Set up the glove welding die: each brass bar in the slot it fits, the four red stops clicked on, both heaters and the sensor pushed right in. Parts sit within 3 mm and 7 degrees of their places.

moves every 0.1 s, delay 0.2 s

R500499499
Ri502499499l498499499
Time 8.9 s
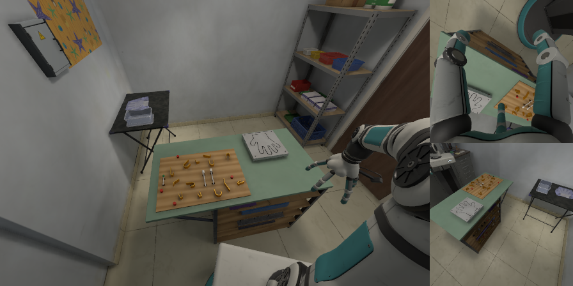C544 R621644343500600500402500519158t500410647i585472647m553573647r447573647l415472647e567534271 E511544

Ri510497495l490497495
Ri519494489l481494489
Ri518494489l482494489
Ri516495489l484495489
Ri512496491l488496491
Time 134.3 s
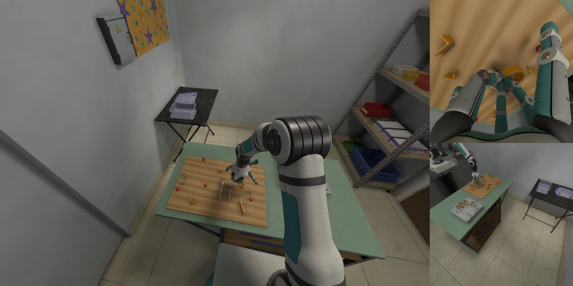C544 R538696378499600500448500414001t500493645i596469642m506507647r494507647l411471645e543555312 E511544

R564499506500511499500
R564499506500511499500
R565499507500511499500
R565499507500511499500
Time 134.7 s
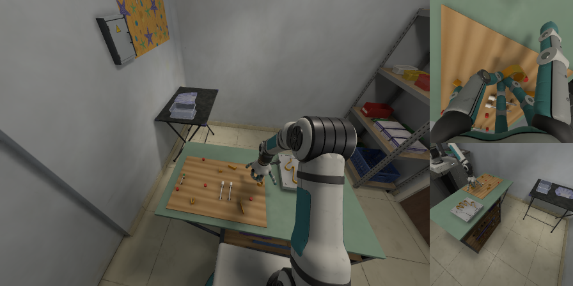C544 R566696381499600500434499425001t500493645i596469642m506507647r494507647l411471645e557557314 E511544

R564499506500511499500
R564499506501510499500
R564499506500510499500
R564499507500511500500
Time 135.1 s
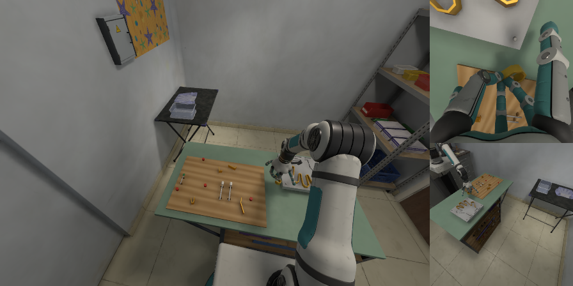C544 R594696385499600500423500437001t500493645i596469642m506507647r494507647l411471645e571561315 E511544

R564499507500511500500
R564499506500511499500
R562499506501511499500t500520486r512486488
R560499506501510499500
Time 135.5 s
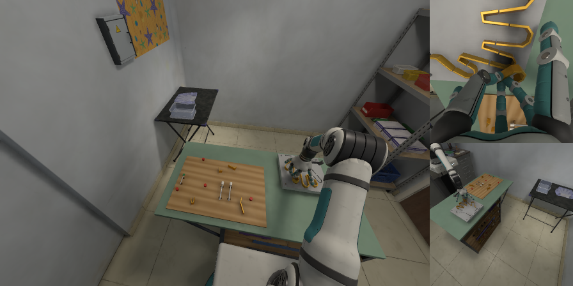C544 R623696388499600500413499450001t500493645i596469642m506507647r494507647l411471645e584570316 E511544

R555498506500509499500
R549498505500509499500m488483486r512486489
R540499504500507499500
R531499503500505499500
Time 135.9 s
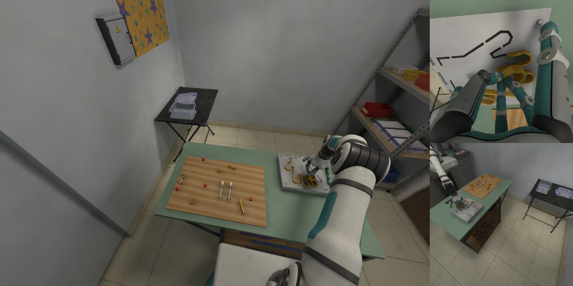C544 R648696392499600500407500464001t500494645i596469642m506507647r494508647l411471645e596583317 E511544

R521499502501504499500
R513499501501503500500
R507498500
R503498499
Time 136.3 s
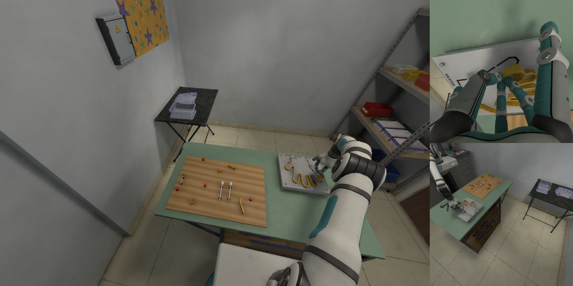C544 R661696393500600500404500472001t500494645i596469642m506508647r494508647l411471645e603594318 E511544

R500498499500500499500
R499499499
hold
hold
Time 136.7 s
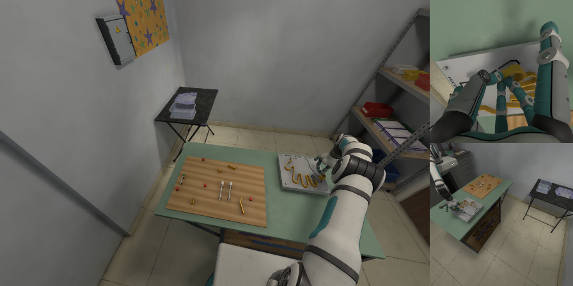C544 R663696393500600500404500472001t500494645i596469642m506508647r494508647l411471645e604596318 E511544

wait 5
R498499499
Rm487482485r511486489
hold
R499498499
hold
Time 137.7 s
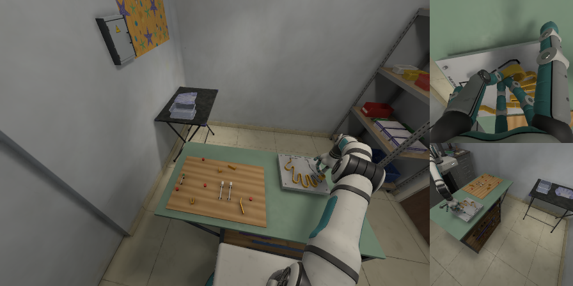C544 R662696393500600500404500472001t500494645i596469642m506508647r494508647l411471645e604596318 E511544

R499499499500500501500
R501500500498500505500
R502501500496501509500
R501503499496501508500
R500503498498500504500
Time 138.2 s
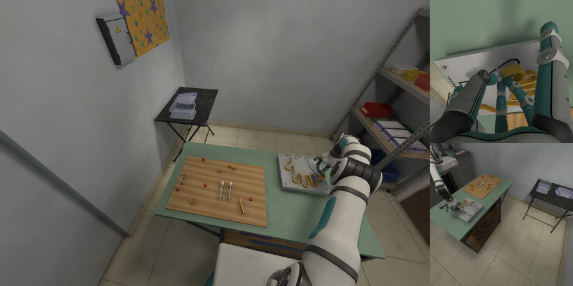C544 R663697394495600498404495473001t500494645i596469642m506508647r494508647l411471645e605600318 E511544

R499503498
R499504498
R499504499
R499504499
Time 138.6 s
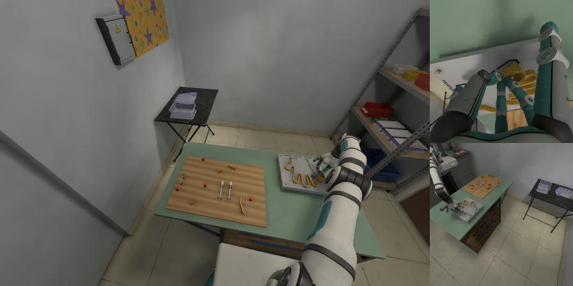C544 R663699393489599495404489473001t500494645i596469642m506508647r494508647l411471645e607612319 E511544

R499505498
R499505498
R499504499
R499504499
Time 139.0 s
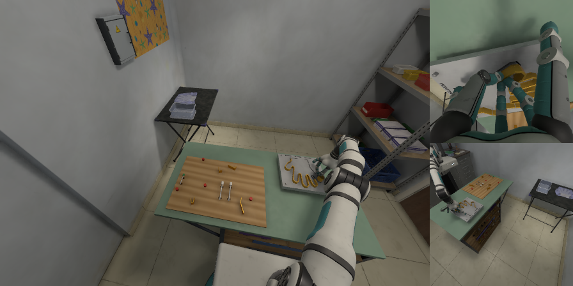C544 R663701393489599495404489473001t500494645i596469642m506508647r494508647l411471645e607614319 E511544

R499504499
R499504499t499520486m486482485r511487490
R499504498
R499504498
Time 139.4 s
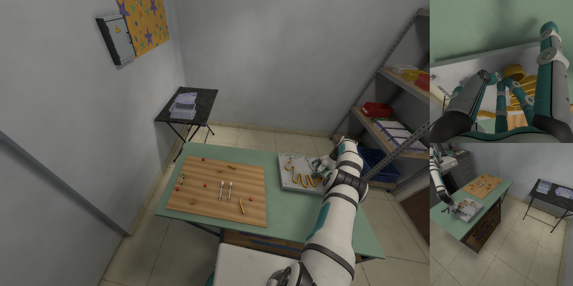C544 R663704393489599496404489473001t500494645i596469642m506508647r494508647l411471645e607616319 E511544

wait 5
Rt499511493m492489492r506492495
Rt500501499m499499499r501499499
Rt500499500m500501500r500501500
Rm500501500r500501500
R499499499t500500499m500500499r500500499
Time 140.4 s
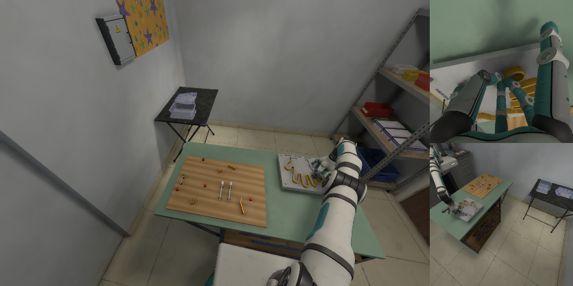C544 R663705393489599496404489473003t500493646i596469642m506509647r493509648l411471645e607618319 E511544

R499498499t500499499m500500499r500501499
R498493499t500497499m502502499r498502499
R498488498t500496500
R497483498t500498500m501502500
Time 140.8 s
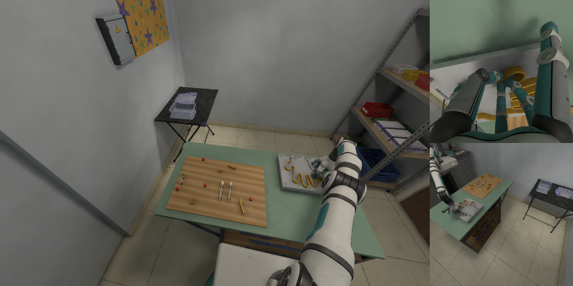C544 R663705393489599495404489473006t500491645i596469642m507510647r492510648l411471645e607618319 E511544

R493482498t500498501i508497494r500501500l489497494
R483487496i509497493l487496492
R473495494t500498501i509497493l487496492
R464498493501500499500t500495501i510497492m502503500r498503500l488496492
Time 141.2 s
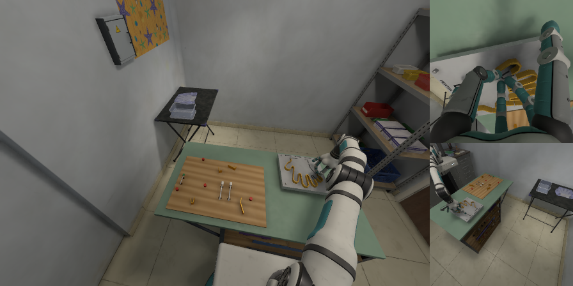C544 R661699393490599496404489473011t500488645i599468640m508512647r491512647l406470643e606610319 E511544

R456498491501501499500t500491501i508497493m504506500r496505500l491497494
R451498489t500490501i506498495m505507500r495507500l492497494
R443499488500501499500t500493500l495498495
R436499487i502500498r498503500
